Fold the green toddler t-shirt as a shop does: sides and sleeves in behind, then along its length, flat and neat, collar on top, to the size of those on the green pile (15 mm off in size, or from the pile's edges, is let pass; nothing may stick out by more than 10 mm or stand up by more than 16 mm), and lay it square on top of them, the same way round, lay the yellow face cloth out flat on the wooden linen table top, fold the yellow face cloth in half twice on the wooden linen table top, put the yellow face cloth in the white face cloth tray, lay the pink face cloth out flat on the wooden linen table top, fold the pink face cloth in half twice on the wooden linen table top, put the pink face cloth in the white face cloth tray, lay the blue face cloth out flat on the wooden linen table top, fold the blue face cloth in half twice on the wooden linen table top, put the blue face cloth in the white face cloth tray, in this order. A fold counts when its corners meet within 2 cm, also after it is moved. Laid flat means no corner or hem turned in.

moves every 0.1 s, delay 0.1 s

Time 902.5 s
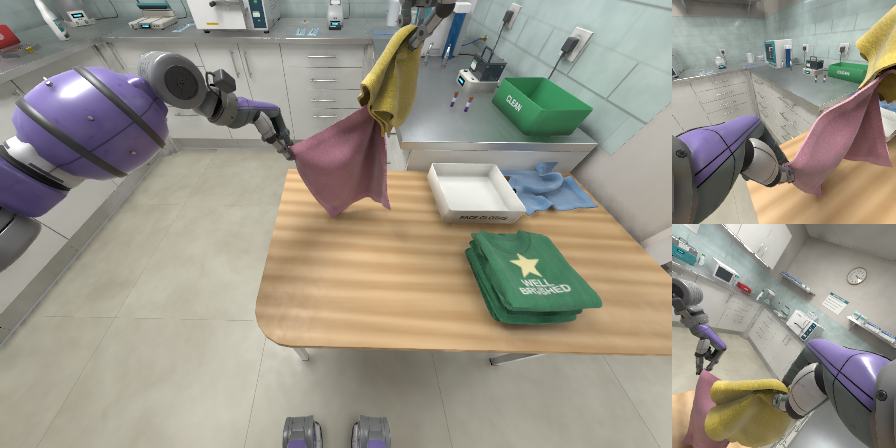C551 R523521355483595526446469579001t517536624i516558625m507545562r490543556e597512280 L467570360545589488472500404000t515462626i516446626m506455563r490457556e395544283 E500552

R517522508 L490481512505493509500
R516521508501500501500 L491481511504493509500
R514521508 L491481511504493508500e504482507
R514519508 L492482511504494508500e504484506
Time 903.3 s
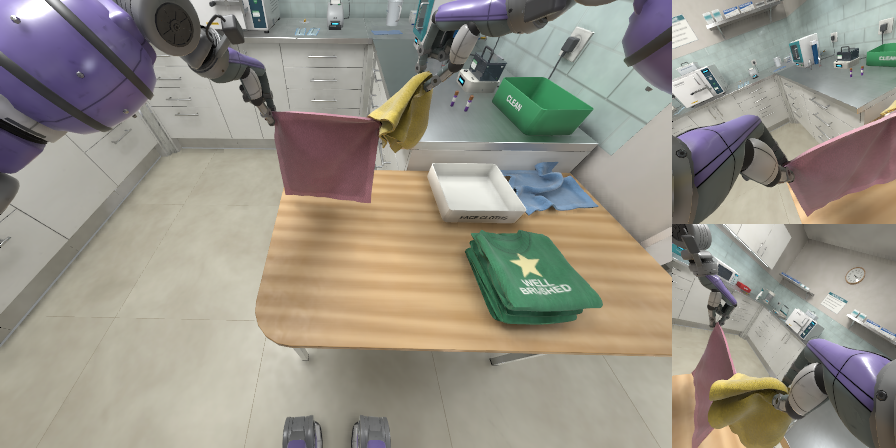C551 R535537362481594528446466577001t517536624i516558625m507545562r490543556e603522276 L460555369524597505489507401000t515462626i516446626m506455563r490457556e398533288 E500552

hold
hold
hold
hold
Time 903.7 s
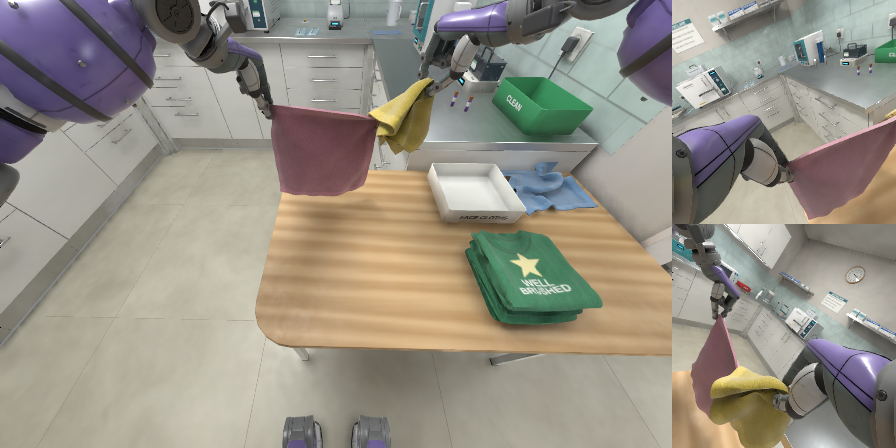C551 R536539363481594528446466577001t517536624i516558625m507545562r490543556e603523275 L459553371522597506491508401000t515462626i516446626m506455563r490457556e399531289 E500552

hold
hold
hold
hold
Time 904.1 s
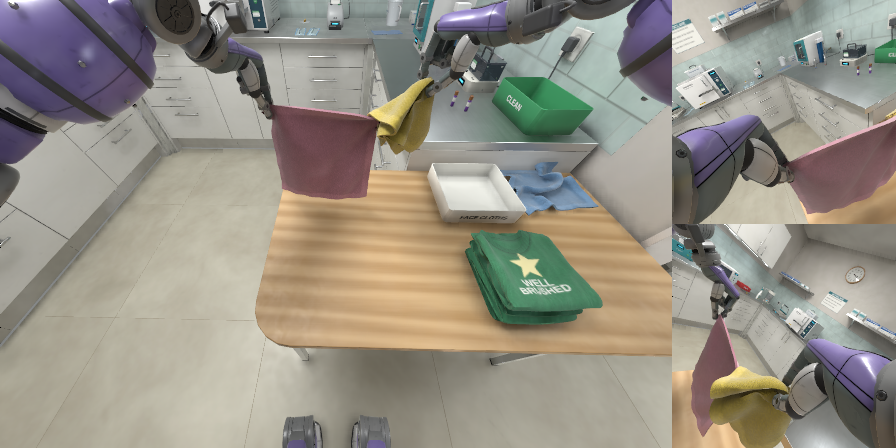C551 R536539363481594528446466577001t517536624i516558625m507545562r490543556e603523275 L459553371522597506491508401000t515462626i516446626m506455563r490457556e399531289 E500552

hold
hold
hold
hold
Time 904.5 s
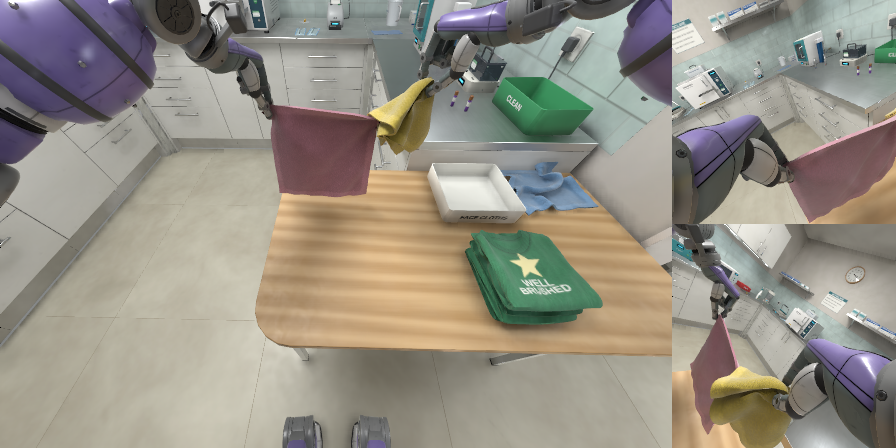C551 R536539363481594528446466577001t517536624i516558625m507545562r490543556e603523275 L459553371522597506491508401000t515462626i516446626m506455563r490457556e399531289 E500552

hold
hold
hold
hold
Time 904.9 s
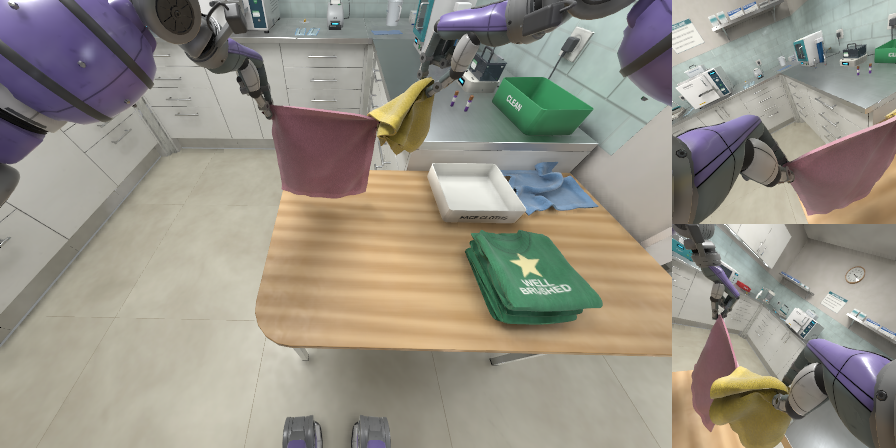C551 R536539363481594528446466577001t517536624i516558625m507545562r490543556e603523275 L459553371522597506491508401000t515462626i516446626m506455563r490457556e399531289 E500552

hold
hold
hold
hold
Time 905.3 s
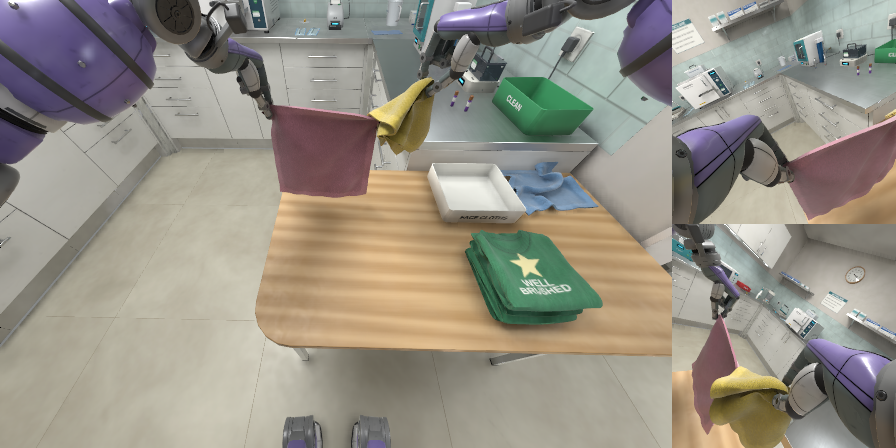C551 R536539363481594528446466577001t517536624i516558625m507545562r490543556e603523275 L459553371522597506491508401000t515462626i516446626m506455563r490457556e399531289 E500552

hold
hold
hold
hold
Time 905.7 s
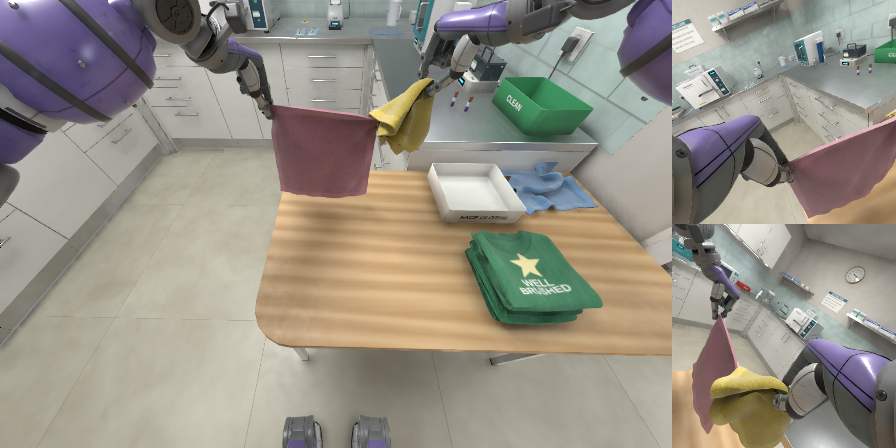C551 R536539363481594528446466577001t517536624i516558625m507545562r490543556e603523275 L459553371522597506491508401000t515462626i516446626m506455563r490457556e399531289 E500552

hold
hold
hold
hold
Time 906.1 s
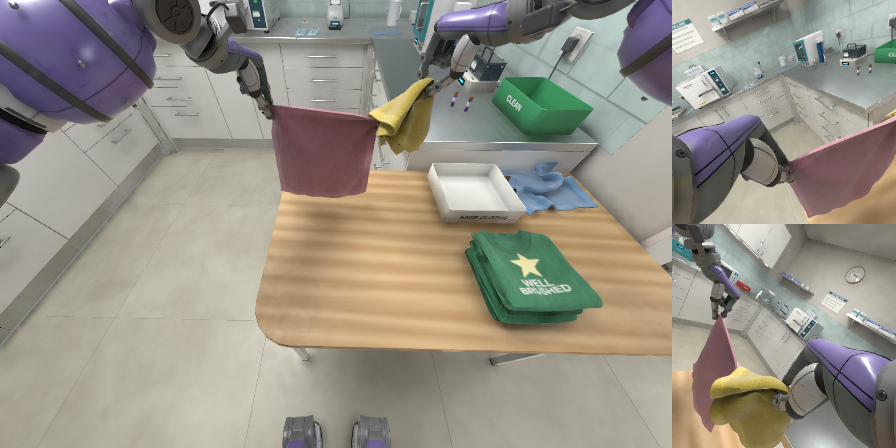C551 R536539363481594528446466577001t517536624i516558625m507545562r490543556e603523275 L459553371522597506491508401000t515462626i516446626m506455563r490457556e399531289 E500552

hold
hold
hold
hold
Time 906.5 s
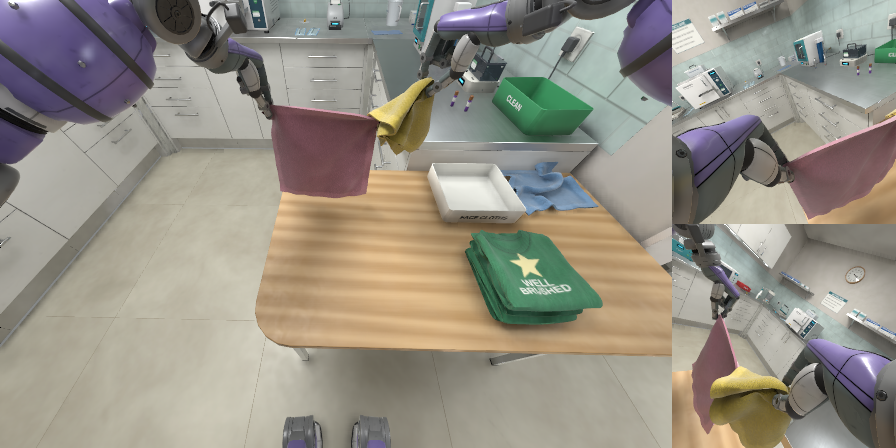C551 R536539363481594528446466577001t517536624i516558625m507545562r490543556e603523275 L459553371522597506491508401000t515462626i516446626m506455563r490457556e399531289 E500552

hold
hold
hold
hold
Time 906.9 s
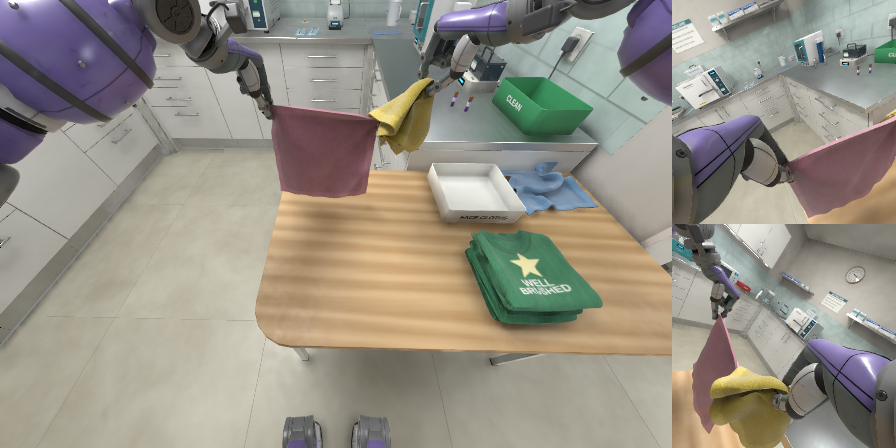C551 R536539363481594528446466577001t517536624i516558625m507545562r490543556e603523275 L459553371522597506491508401000t515462626i516446626m506455563r490457556e399531289 E500552

hold
R500502504500500501500 L500502503501500500500
R499505507 L499505507
R499507509501500501500 L499507509501500500500
R499507509 L499507510501500500500
R500508509 L500508510502500500500
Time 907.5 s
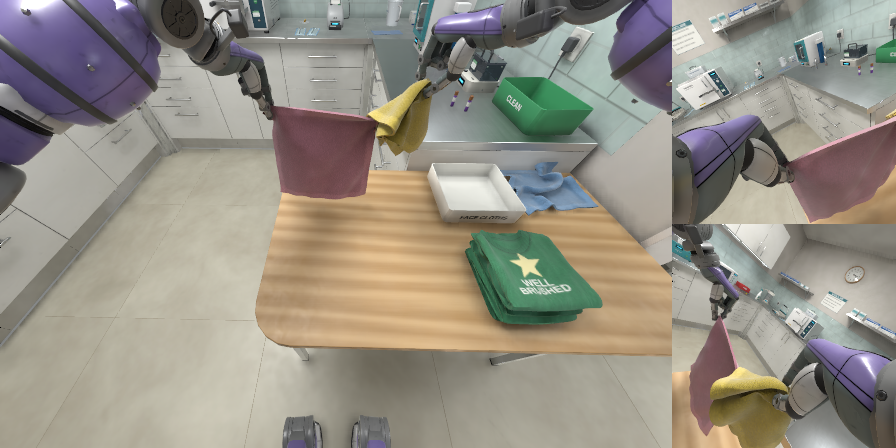C551 R536540365480594528446465577001t517536624i516558625m507545562r490543556e602524276 L459554373522597507491509401000t515462626i516446626m506455563r490457556e400532289 E500552

R500509508501500501500 L499508509502500500500
R500510507 L499509508502500500500
R499510506502500501500 L500509507502500500500
R500511505 L500511505502500500500
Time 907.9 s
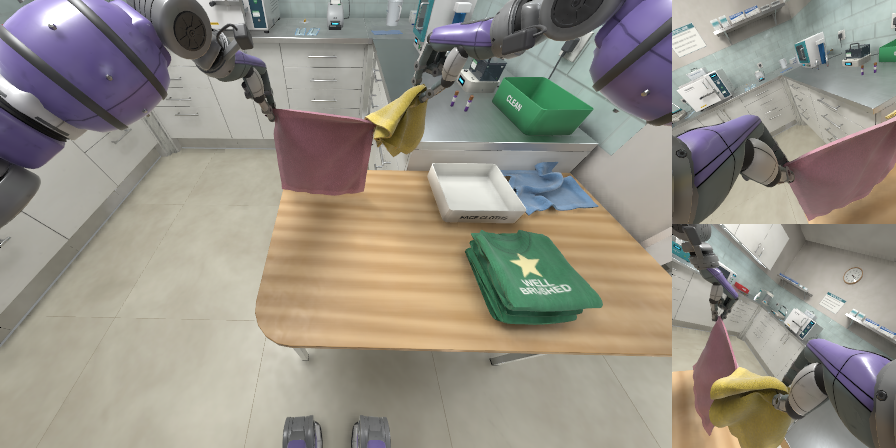C551 R536544368479593529446464576001t517536624i516558625m507545562r490543556e601525277 L458558377522597509491512401000t515462626i516446626m506455563r490457556e401534290 E500552

R500512503e500502500 L500511503502500500500
R500513499501500501500e502502498 L500511500502500499500
R500514496 L500512497502500499500
R500517493 L499514494502501499500
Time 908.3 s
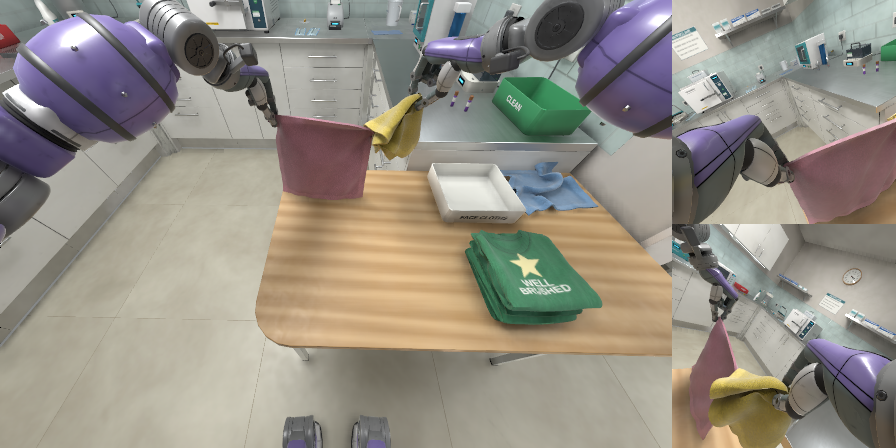C551 R535549370478593531447462576001t517536623i516558625m507545562r490543556e602527277 L459562378522597512491514401000t515462626i516446626m506455563r490457556e401536290 E500552

R500516490501500501500 L500514491
R500518486 L499515487501501499500
R501519483501499501500 L500515484501501499500
R501519480 L500516482501501499500
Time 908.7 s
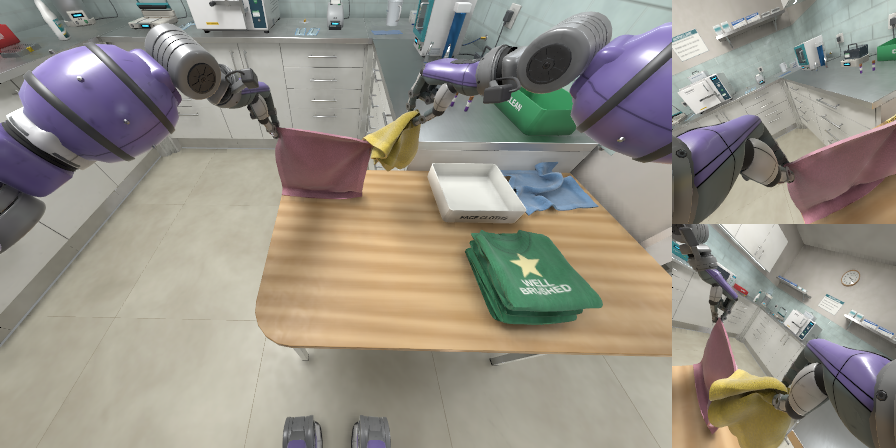C551 R535557365477592532447461575001t517536623i516558625m507545562r490543556e605531272 L458569374523596514490517402000t515462626i516446626m506455563r490457556e397541285 E500552

R501520478 L501517480501502499500e486506486
R500521475501500500500 L500517478501502499500
R500521474501499501500 L500517477501502499500
R501521474501499501500 L501518476501501499500
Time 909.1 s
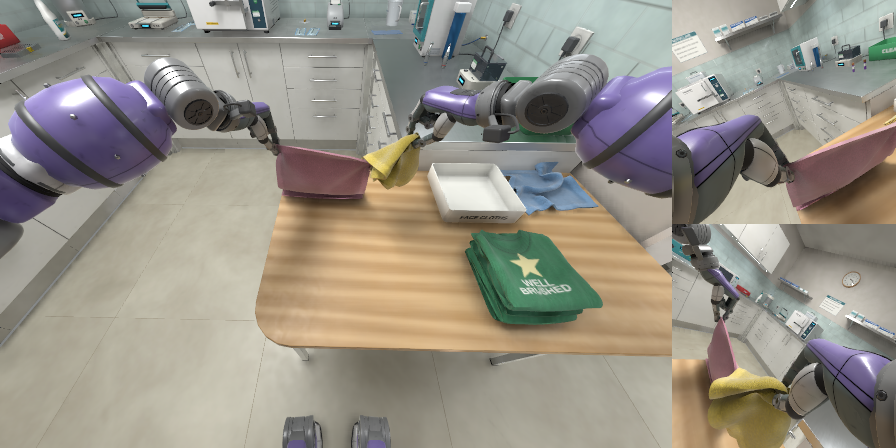C551 R536564357476591533447460575001t517536623i516558625m507545562r490543556e609533267 L458574367525596515488518402000t515462626i516446626m506455563r490457556e392543281 E500552

R501521475 L501517478501501499500
R501522476 L501518479501502499500
R501521477500499501500 L500518480501502499500
R502521478 L501518480501502498500
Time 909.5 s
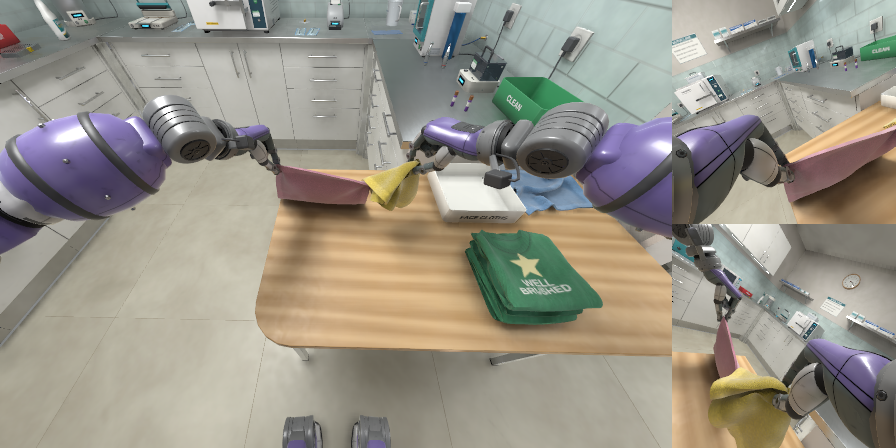C551 R536572347475591534447458574001t517536623i516558625m507545562r490543556e613536259 L459581358526595516487520403000t515462626i516446626m506455563r490457556e388547275 E500552

R502521478 L501517481500502498500
R502521478 L501517481500502498500
R502520478 L502517481500502498500
R502520477 L502517481501502498500
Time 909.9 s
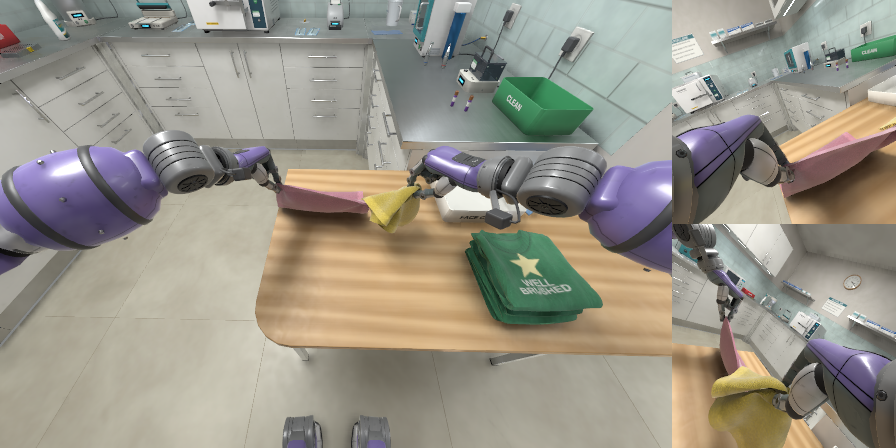C551 R537582337474591534446458573001t517536623i516558625m507545562r490543556e616538251 L459590349529594517484522404000t515462626i516446626m506455563r490457556e384550267 E500552

R503521477 L502517480
R503521477500499500500 L502517480500502499500e494502488
R504521477 L502517480500502498500
R504520477 L502517481500502498500
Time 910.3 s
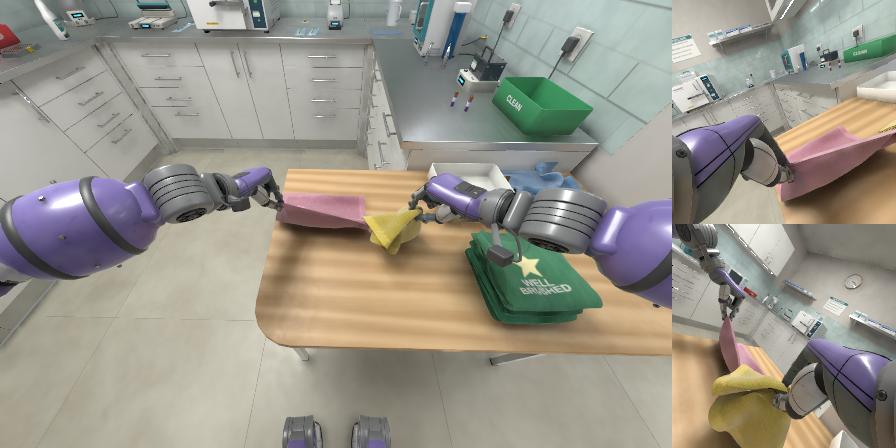C551 R538589328474591533446458573001t517536623i516558625m507545562r490543556e617539246 L460596342532593517483523404000t515462626i516446626m506455563r490457556e382552263 E500552

R504519478 L503516480500502498500
R503518478 L503515481501502499500
R504519478 L503516480501502499500
R504518478500499499500 L502515480500503499500
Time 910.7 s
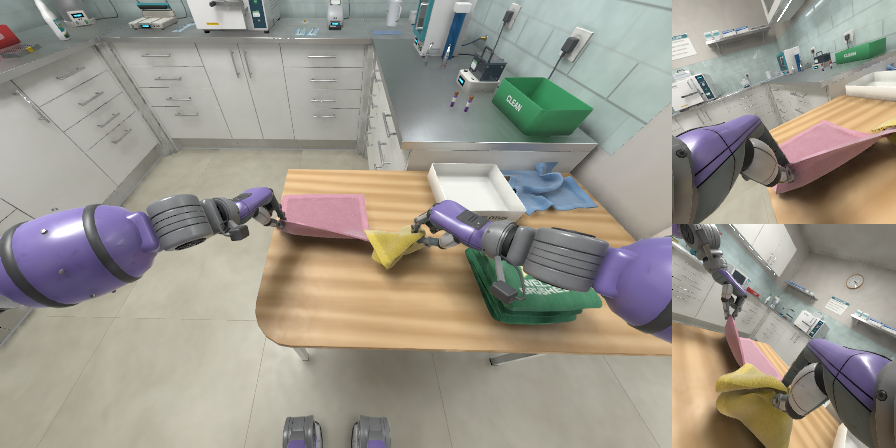C551 R539598318474591533446458573001t517536623i516558625m507545562r490543556e619539238 L462603333534592517480524405000t515462626i516446626m506455563r490457556e380555257 E500552

R505518479 L503515480499503498500
R504516479 L503515481499503498500
R505516480 L503515481500503499500
R505516480499499500500 L503513480500503499500
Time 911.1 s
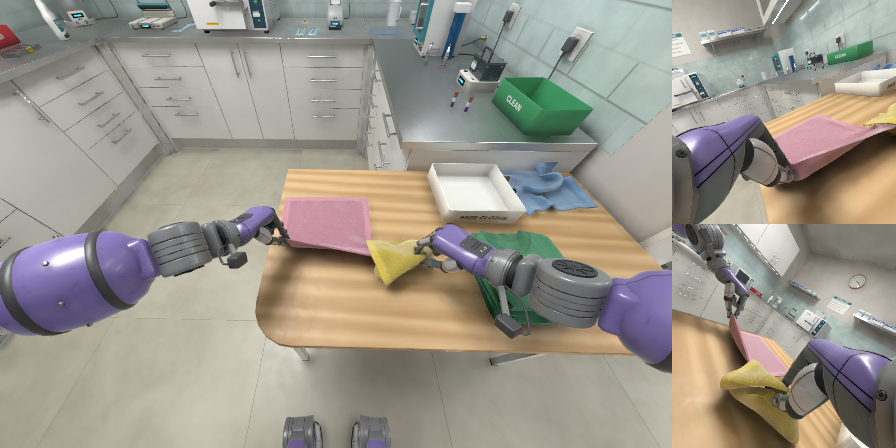C551 R541605310474591533445458572001t517536623i516558625m507545562r490543556e619539235 L463609326537592515478524406000t515462626i516446626m506455563r490457556e379556253 E500552

R505514481 L504512481499502499500
R505513482 L504511483499502499500
R504511483500499499500 L503510484499503499500
R504510484 L502508485499503499500
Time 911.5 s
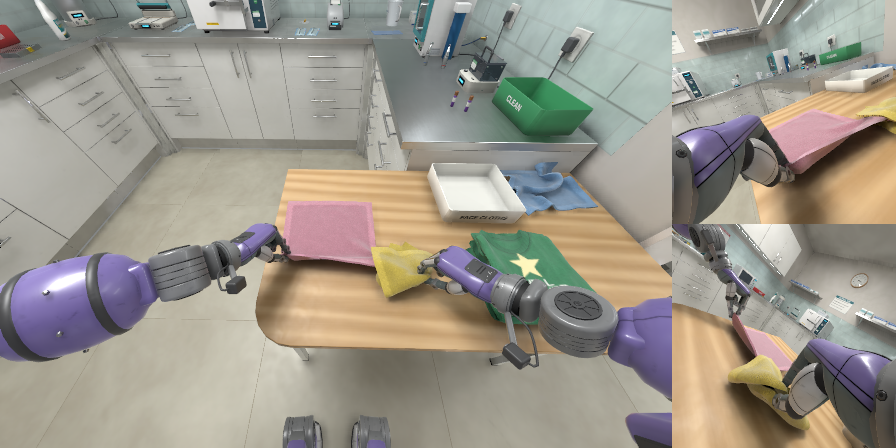C551 R543611302474591532444459572001t517536623i516558625m507545562r490543556e620537232 L464614317539591513474524406000t515462626i516446626m506455563r490457556e378558248 E500552

R503509484499500499500 L502508486499502499500
R503508485498500499500 L502507486498501499500
R503506486 L502506487498501499500e498498497
R503506487499500499500 L502505489498502499500
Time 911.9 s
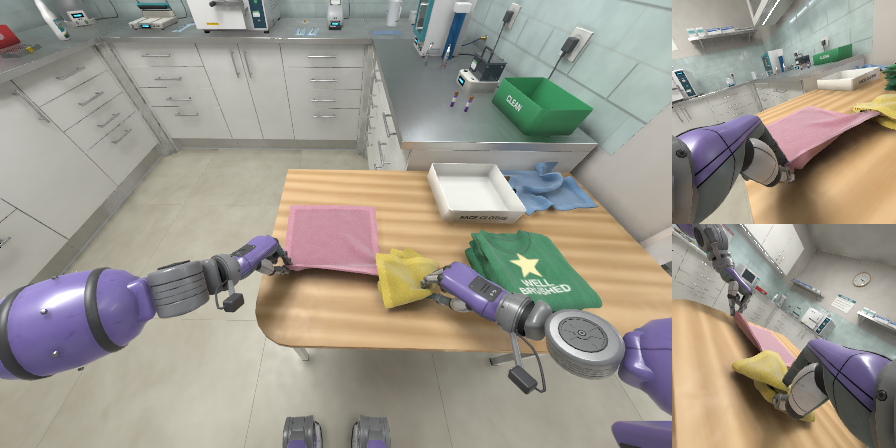C551 R544614296475592531444460572001t517536623i516558625m507545562r490543556e620535231 L465617312540591510472523407000t515462626i516446626m506455563r490457556e377558246 E500552

R502505488499500499500 L502504490
R502505490 L502504490499501499500
R502504491 L501503491499501499500
R502502495 L500502495499501500500
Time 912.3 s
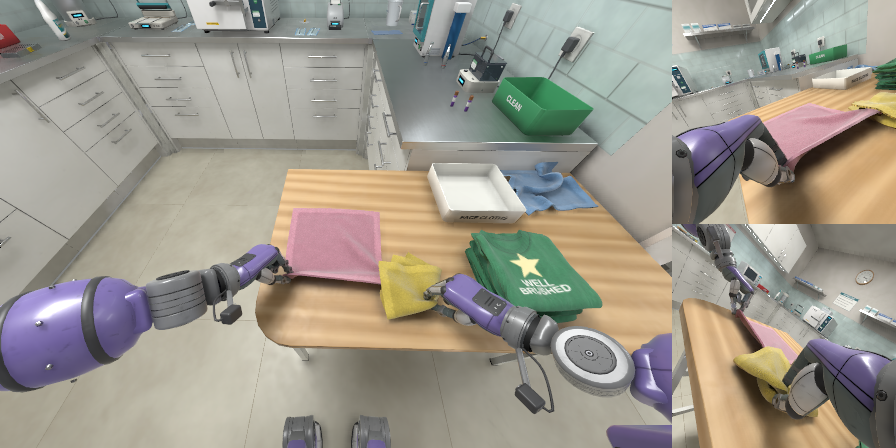C551 R545616291476592530443462573001t517536623i516558625m507545562r490543556e620534230 L466619307541591508471522407000t515462626i516446626m506455563r490457556e377558245 E500552

hold
hold
hold
hold
R499496501499498499500
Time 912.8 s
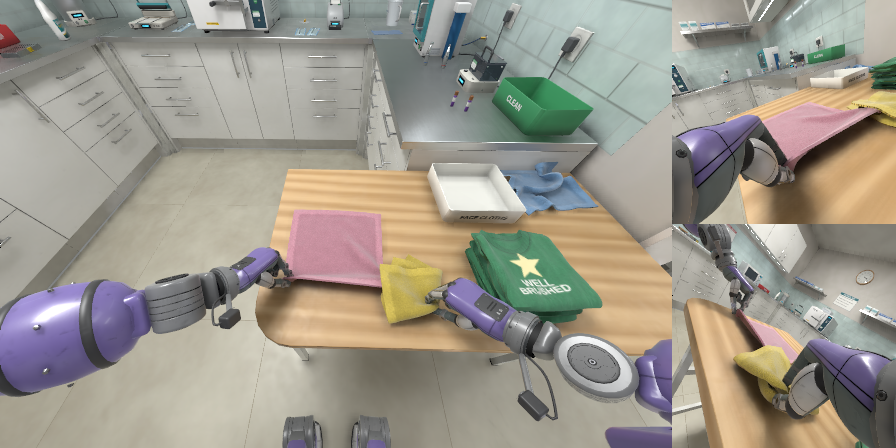C551 R546617290476592530443462573001t517536623i516558625m507545562r490543556e620533230 L466619306542591507470521407000t515462626i516446626m506455563r490457556e376558245 E500552

R499492502499497499500 L500499501
R499488503499496499500 L500498501500501500500
R498486504499495499500 L500498501
R497484505498494498500 L499498501500501500500
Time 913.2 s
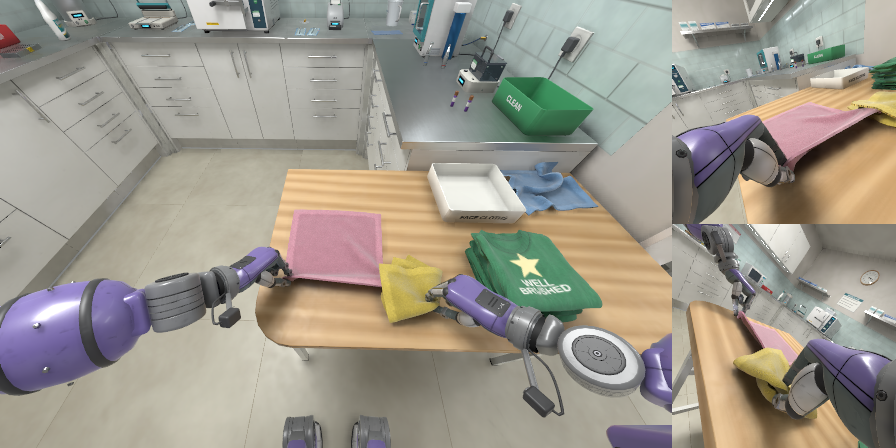C551 R545614290476593527439464571001t518536623i516558625m507545562r490543556e620530230 L466619306541591506469521407000t515462626i516446626m506455563r490457556e376557245 E500552

R496484506498493498500 L499497501
R495482506498493498500 L498496501500501500500
R494481507498493498500 L499496501
R493481508498493498500e500489508 L499497502500502500500
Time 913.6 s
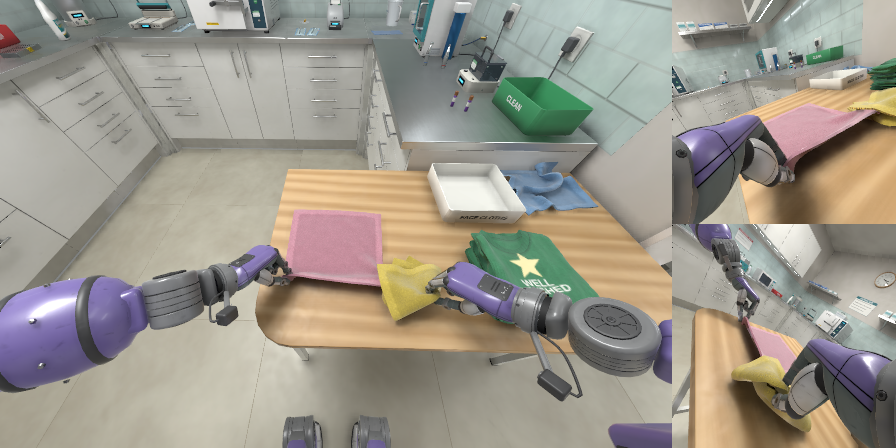C551 R544608292477594523433467566001t518536624i516558625m507545562r490543556e620526231 L466618307541591506468521407000t515462626i516446626m506455563r490457556e376556245 E500552

R493482509498493499500 L499497502
R492480510499493499500 L498497502
R490479511499494498500 L497496502500501500500
R487478513499495498500 L497496502
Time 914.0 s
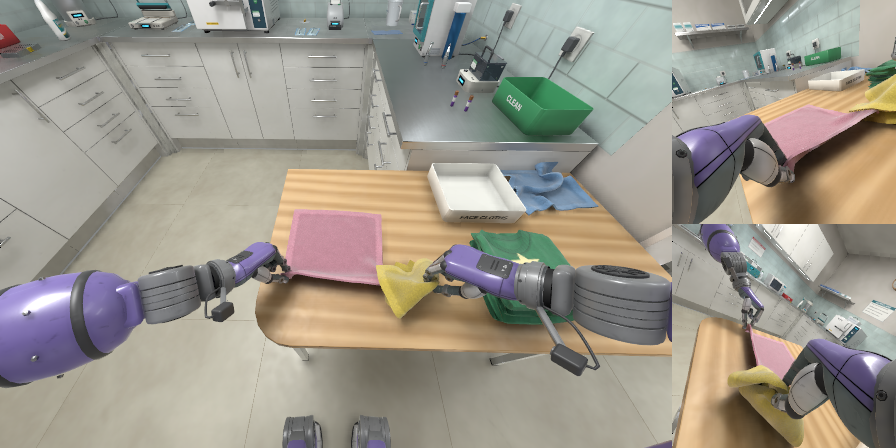C551 R541600295477596518426471560001t519536624i516558625m507545562r490543556e620519236 L465616307542591506467521408000t515462626i516446626m506455563r490457556e375555246 E500552

R486477515499495498500 L496496503500501500500
R485478516499494499500 L497496503
R484479516498494499500 L496496503500501500500
R483481516498495498500 L496496503
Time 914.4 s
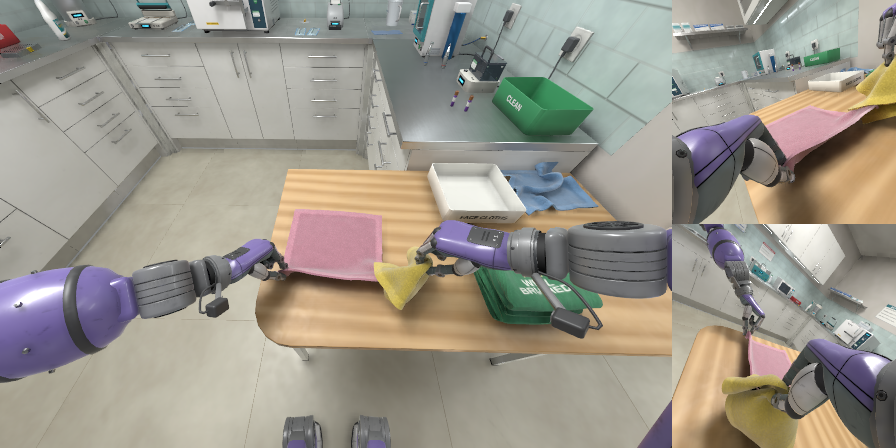C551 R535590302478597514420474554001t519536624i516557625m507545562r490543556e613504251 L464614309542591505466521408000t515462626i516446626m506455563r490457556e375552246 E500552

R483482516499495498500 L496496503500502500500
R483485515499496498500 L496496503
R484487513499496499500 L496496503
R483489512500497499500 L495496502500501500500
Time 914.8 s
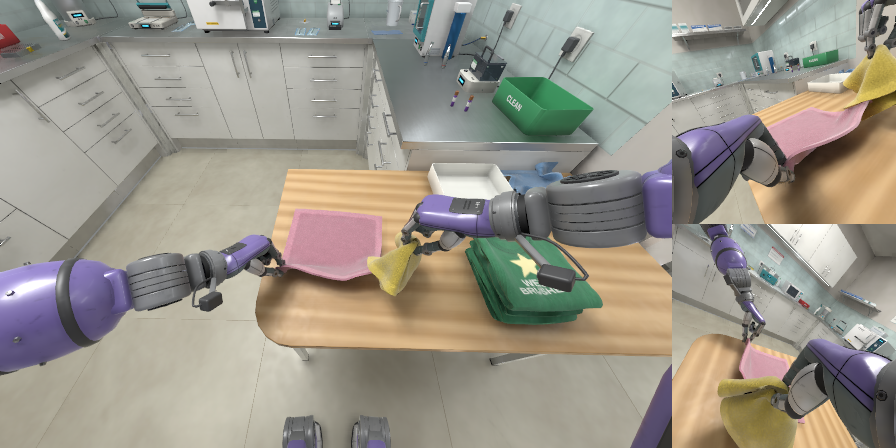C551 R529584307480597511416477550001t519536624i516557625m507545562r490543556e607496258 L462613310542591504464521409000t515462626i516446626m506455563r490457556e374550246 E500552

R483490512 L495496502
R483491512500499500500 L496497502500502500500
R484493511500499500500 L496497503
R486494510500499499500 L495498503500501500500
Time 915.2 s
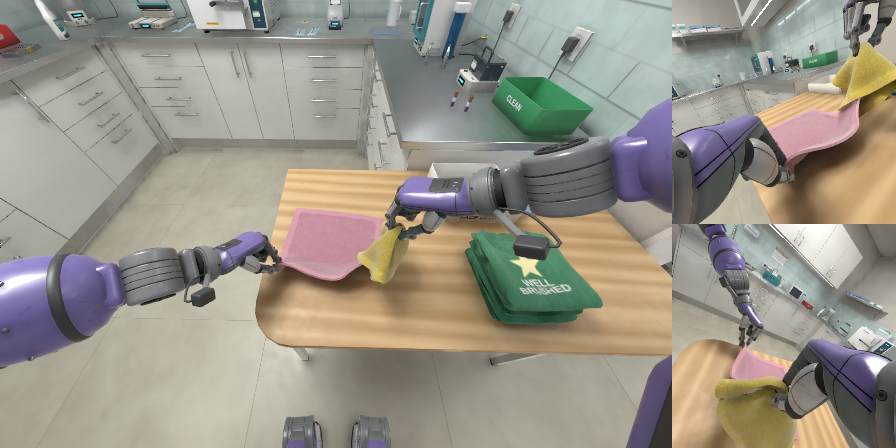C551 R522580312481598510415478547001t519536624i516557625m507545562r490543556e600492265 L460612311542591503462521410000t515462626i516446626m506455563r490457556e373548246 E500552

R486495508 L495498502
R488496507500499500500 L496498501500501500500
R489497507500499500500 L497498502
R493498505
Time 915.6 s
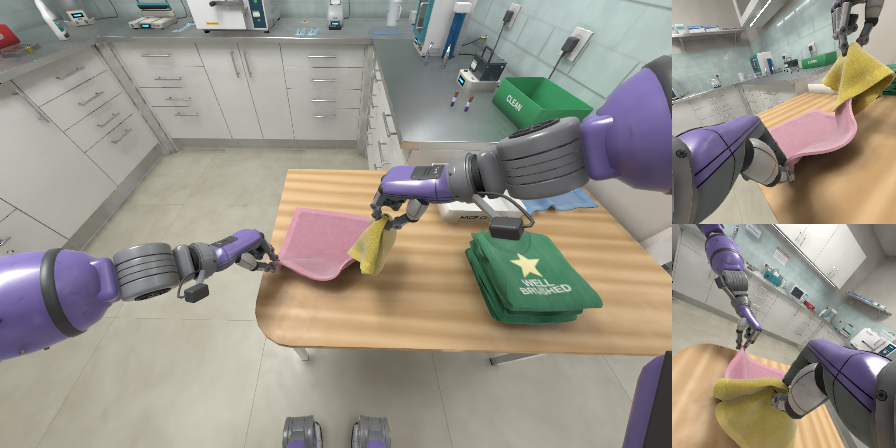C551 R516577316482598510414479546001t519536624i516557625m507545562r490543556e594489271 L458611312542591503461521410000t515462626i516446626m506455563r490457556e373546246 E500552

hold
hold
hold
hold
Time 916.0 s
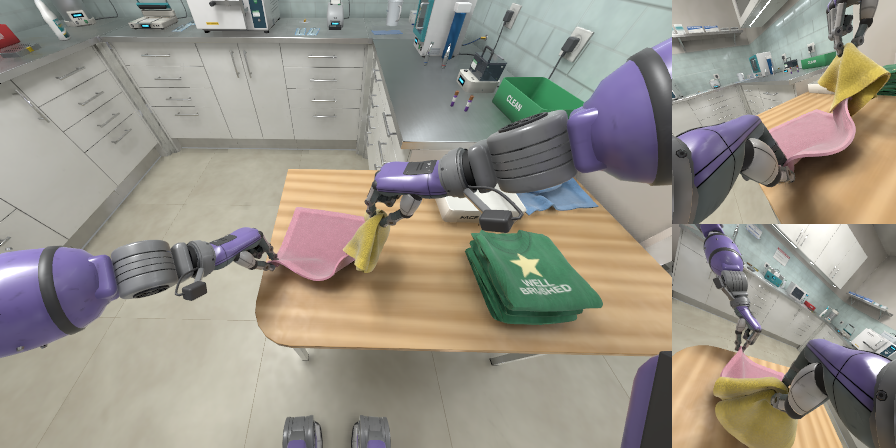C551 R514577317482598509414479546001t519536624i516557625m507545562r490543556e593489272 L458610312542591503461521410000t515462626i516446626m506455563r490457556e373546246 E500552

hold
hold
hold
hold
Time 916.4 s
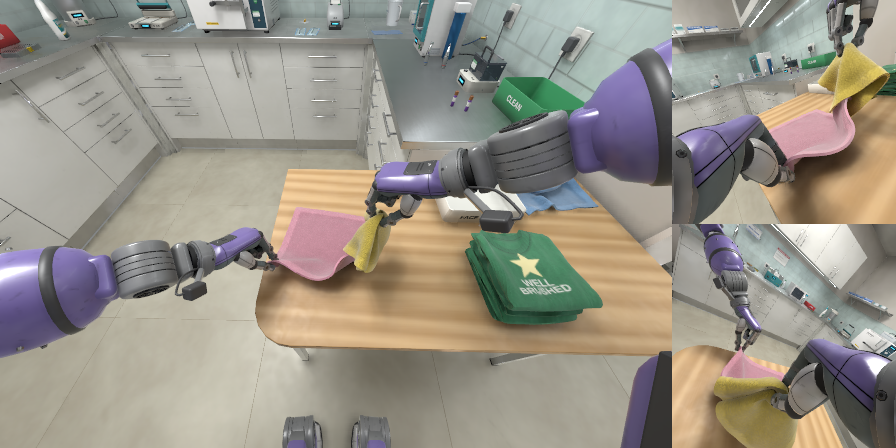C551 R514577317482598510414479546001t519536624i516557625m507545562r490543556e593489272 L458610312542591503461521410000t515462626i516446626m506455563r490457556e373546246 E500552

hold
hold
hold
hold
